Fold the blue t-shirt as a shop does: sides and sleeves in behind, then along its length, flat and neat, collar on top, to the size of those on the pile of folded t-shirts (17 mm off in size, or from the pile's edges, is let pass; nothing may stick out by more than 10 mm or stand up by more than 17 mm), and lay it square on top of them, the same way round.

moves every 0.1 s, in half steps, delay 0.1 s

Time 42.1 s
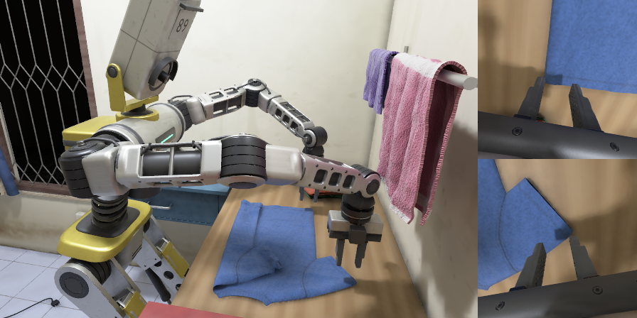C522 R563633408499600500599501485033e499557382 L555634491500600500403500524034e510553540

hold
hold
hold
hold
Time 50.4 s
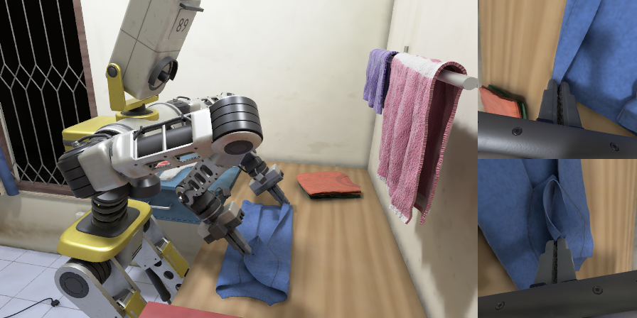C522 R503635421563577488575436485002e495542384 L538639495563576487425564515004e486569567

R503498500500500500527 L506496500500500500526
R503496500 L504494499
R500494500500500500530 L500492500500500500504
R494492500500500506500 L493488502501500501500
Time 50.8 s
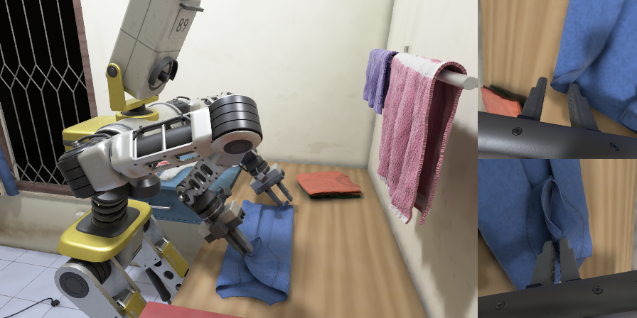C522 R504634421563577488575436485023e495541384 L538639495563577487425564515034e486569566

R487486502502500513503 L487484504501500504503
R480478503503500514500 L479478505502500507500
R476474505503500514504 L472472506502500507503
R479472505503500514500e480466481 L472470506500500506500
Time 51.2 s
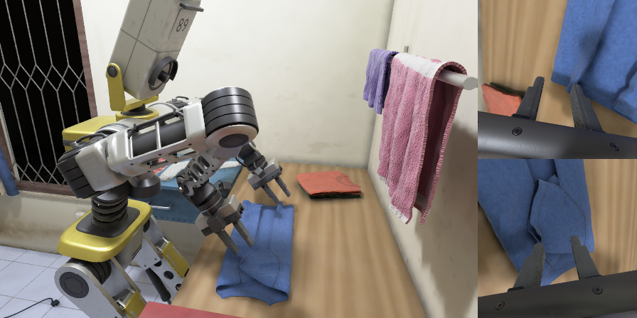C522 R500630421556582489580443484040e493537380 L535634496560579488423561515040e484568568

R483472503503500517500 L475472503502500507500
R492474500503500520500 L480472500503500514500
R499476499505500521500 L483474497505500521500
R503474497505500521500 L484472496505500524500
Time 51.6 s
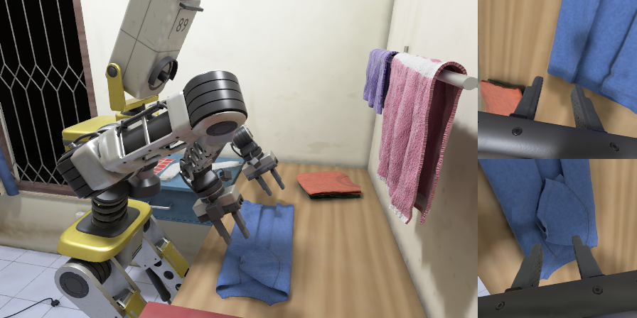C522 R497624422545589491587455483040e488530374 L529628497553584489418554516040e480566570

R506474494503500523500 L486472497506500525500
R507474493503500523500 L486472497506500525500
R508474491505500521500 L486472495505500527500
R511474488505500521500 L487472493505500527500
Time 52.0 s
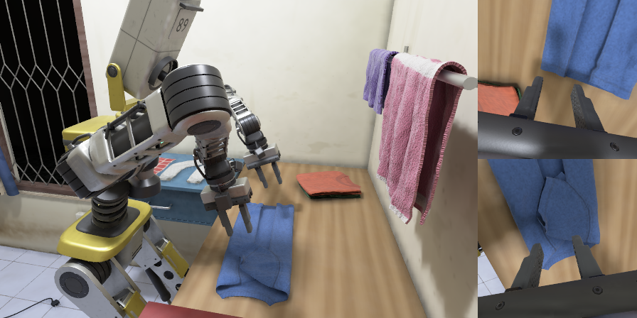C522 R498618421529596494594471482040e482527364 L526621496536593493409537518040e483562568

R515472487503500523500 L489472492505500524500
R520472485503500523500 L490470490505500524500
R521474487505500521500 L491472492505500524500
R514484491 L497482494503500514500e515482487
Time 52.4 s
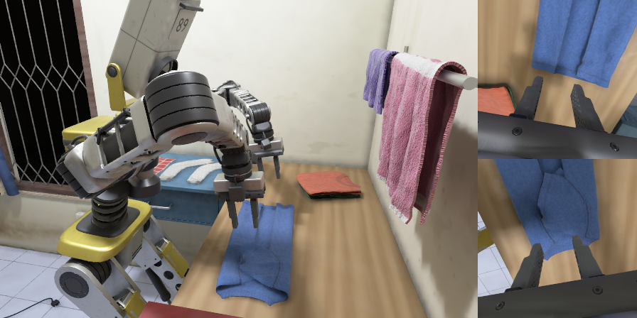C522 R502612418512599498597487481040e478528356 L524615494518598496404518519040e489558564

R503496497501500504500 L499494499
hold
hold
R513534507500500503488e520510517
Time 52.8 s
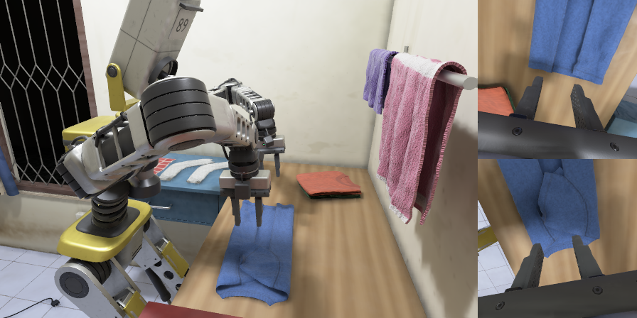C522 R503611417508600499598492481040e477530354 L523613494514599497403514519040e491556563

R523566514500500506476
R523572517502500507500
R517566514502500507491
R510558510502500507500
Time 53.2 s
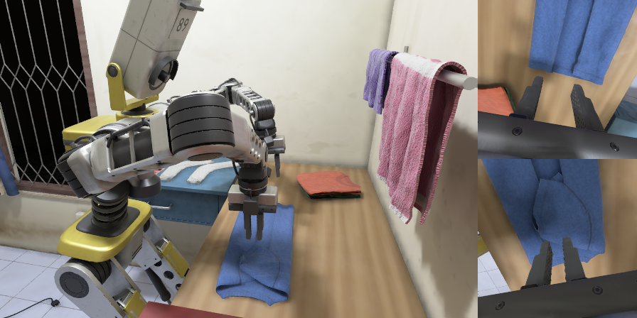C522 R507624420504600499598496480004e484535359 L523613494514599497403515519040e491556563

R506552508502500507500
R499546507
R493542504
R487534502
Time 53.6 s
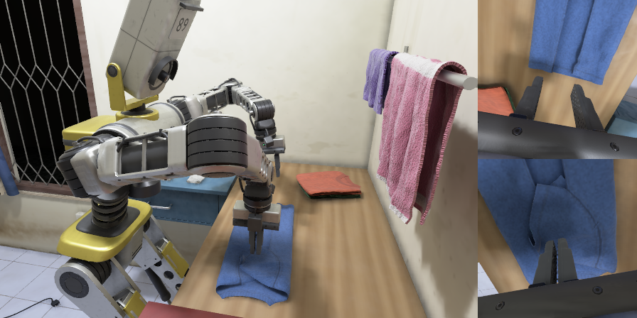C522 R508635422500600500598500480004e489543362 L523613494514599497403515519040e491556563

R482526502
R479516505e503500508
R476510505
R473506505
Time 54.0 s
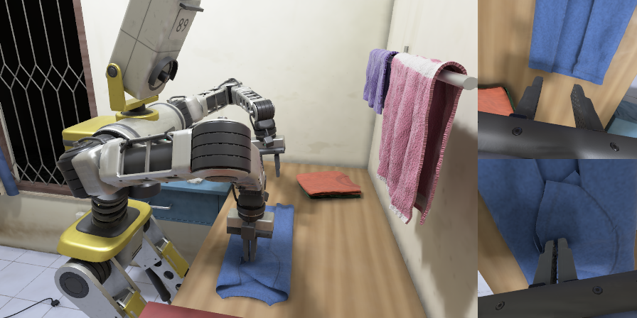C522 R504640422500600500598500480004e490546364 L523613494514599497403515519040e491556563

R473504505
R475506503
R479506505
R482506505
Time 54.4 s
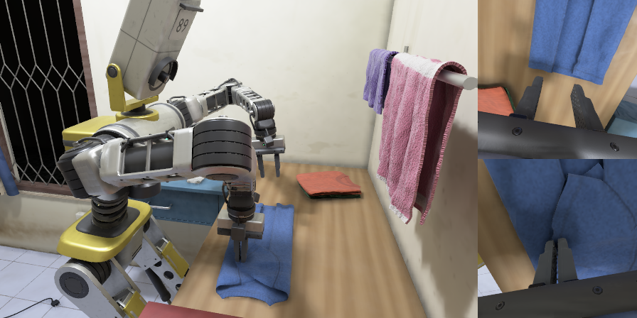C522 R498642423500600500598500481004e491545364 L523613494514599497403515519040e491556563

R483506503
R483504503
R483502503
R486502503
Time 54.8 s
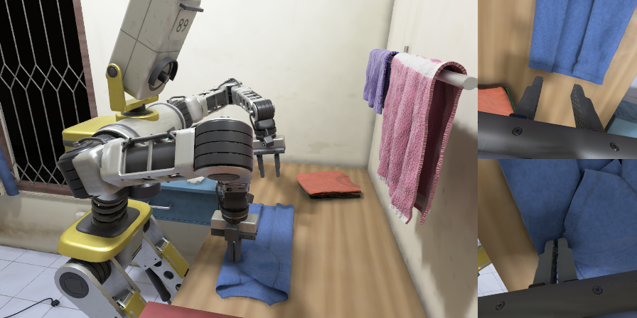C522 R494643424500600500598500480004e491546365 L523613494514599497403515519040e491556563

R489500503
R490492502500502500500
R493480499
R497470497500504500500
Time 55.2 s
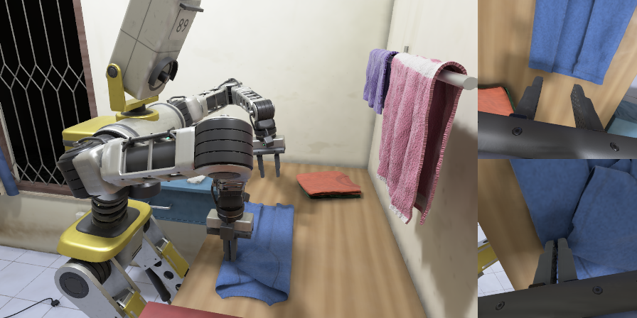C522 R492641424500600500598500480004e491545366 L523613494514599497403515519040e491556563

R500464497500506500506
R501462496500516500500e486472492
R506462497500526500511e484470490
R510462493500530500500
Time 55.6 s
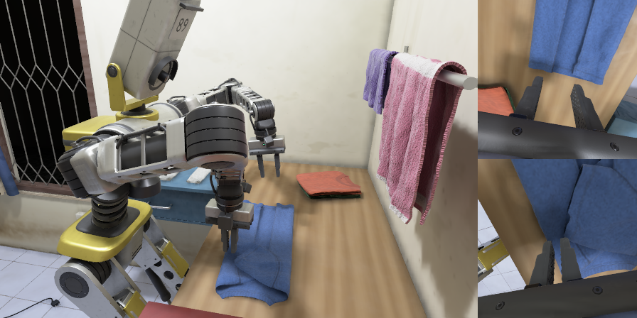C522 R492633424500600500596500471017e488540363 L523613494514599497403515519040e491556563

R514460488500530500506
R518458487500530500500
R525456485500530500507
R528454482500530500500
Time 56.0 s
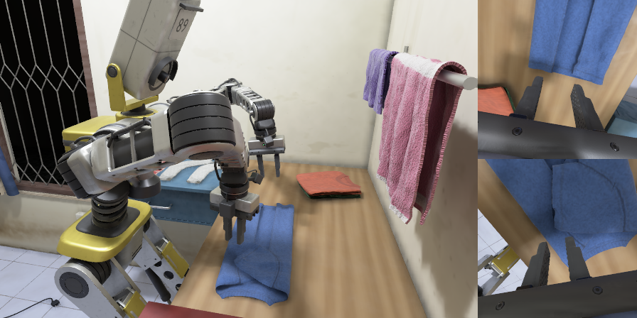C522 R495624421500600500586500449030e484535360 L523613494514599497403515519040e491556563

R531452480500530500506
R535450478500528500500
R534452480500526500500
R521470487499516501500
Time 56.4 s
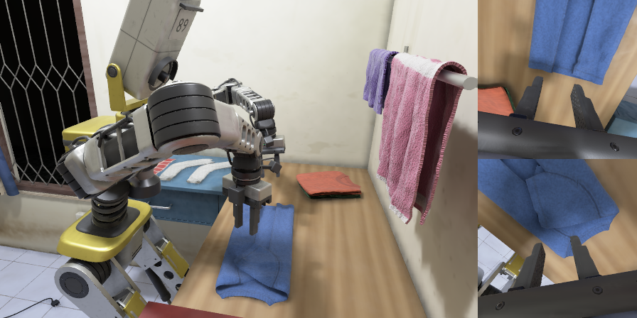C522 R503613417500600500573500432035e479531355 L523613494514599497403515519040e491556563

R507490496499506501500
hold
hold
B500500499
B500500492
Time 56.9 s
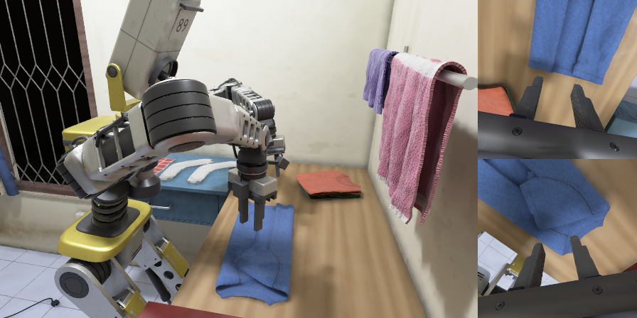C522 R504611416500600500569500428035e477530354 L523613494514599497403515519040e491556563

B500500478
L501500499 B500500461
B500500448
R499500499 L500500497 B500500439
